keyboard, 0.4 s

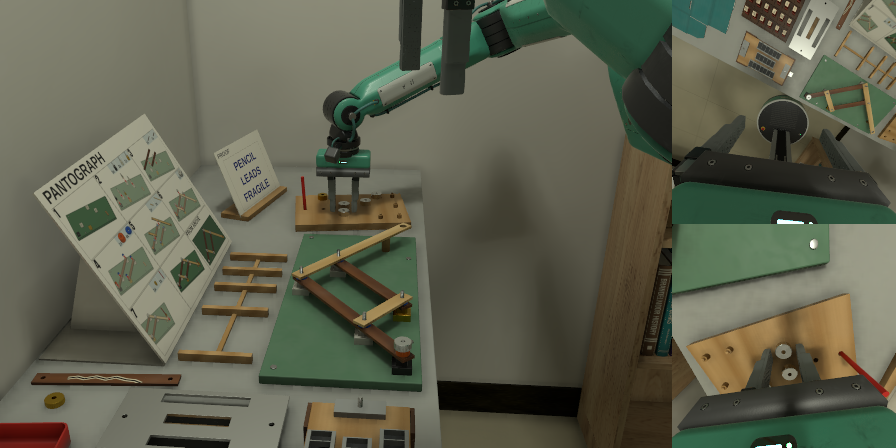R 14 544 1350, 0 100 1, -100 0 8, 35. L 90 124 660, 0 100 0, -21 0 98, 110. Base. Camera 1361, 0 40 92, 100 0 0

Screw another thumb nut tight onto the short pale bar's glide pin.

R> f2
